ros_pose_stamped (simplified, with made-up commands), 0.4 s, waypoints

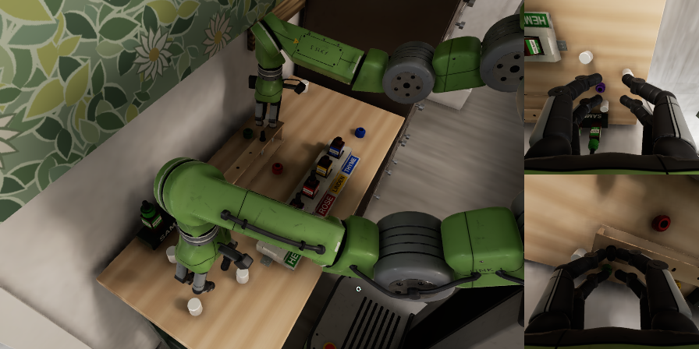R 576 -123 91, -1 0 -100, -36 93 0, 10, tips 18 -13 146, 18 13 146, -18 12 146, -18 -12 146. L 425 328 139, 0 0 -100, -1 100 0, 28, tips 18 22 147, 18 -22 147, -18 -22 147, -18 22 147. Base. Camera 208 511 763, 32 -53 -78, -84 -54 2
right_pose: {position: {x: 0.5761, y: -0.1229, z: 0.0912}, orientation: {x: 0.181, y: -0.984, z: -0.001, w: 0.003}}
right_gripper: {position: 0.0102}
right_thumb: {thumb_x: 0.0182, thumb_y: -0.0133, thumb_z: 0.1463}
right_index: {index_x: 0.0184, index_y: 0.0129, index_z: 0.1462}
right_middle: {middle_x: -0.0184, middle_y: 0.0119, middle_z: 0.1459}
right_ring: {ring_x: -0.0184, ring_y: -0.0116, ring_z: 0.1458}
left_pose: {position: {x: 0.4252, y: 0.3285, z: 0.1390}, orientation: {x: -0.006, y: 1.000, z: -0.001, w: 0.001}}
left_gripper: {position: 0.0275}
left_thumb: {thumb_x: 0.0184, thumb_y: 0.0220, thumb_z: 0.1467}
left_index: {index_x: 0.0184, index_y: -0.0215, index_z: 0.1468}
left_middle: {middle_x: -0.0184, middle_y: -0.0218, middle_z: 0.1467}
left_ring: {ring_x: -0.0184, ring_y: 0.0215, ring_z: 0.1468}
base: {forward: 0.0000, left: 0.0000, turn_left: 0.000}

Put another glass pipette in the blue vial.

right_pose: {position: {x: 0.5761, y: -0.1231, z: 0.1183}, orientation: {x: 0.181, y: -0.984, z: -0.001, w: 0.003}}
right_gripper: {position: 0.0000}
right_thumb: {thumb_x: 0.0182, thumb_y: -0.0030, thumb_z: 0.1421}
right_index: {index_x: 0.0184, index_y: -0.0011, index_z: 0.1401}
right_middle: {middle_x: -0.0184, middle_y: -0.0002, middle_z: 0.1406}
right_ring: {ring_x: -0.0184, ring_y: 0.0005, ring_z: 0.1404}
left_pose: {position: {x: 0.4251, y: 0.3285, z: 0.1390}, orientation: {x: -0.006, y: 1.000, z: -0.001, w: 0.001}}
left_gripper: {position: 0.0274}
left_thumb: {thumb_x: 0.0185, thumb_y: 0.0220, thumb_z: 0.1467}
left_index: {index_x: 0.0184, index_y: -0.0217, index_z: 0.1467}
left_middle: {middle_x: -0.0184, middle_y: -0.0220, middle_z: 0.1467}
left_ring: {ring_x: -0.0184, ring_y: 0.0214, ring_z: 0.1468}
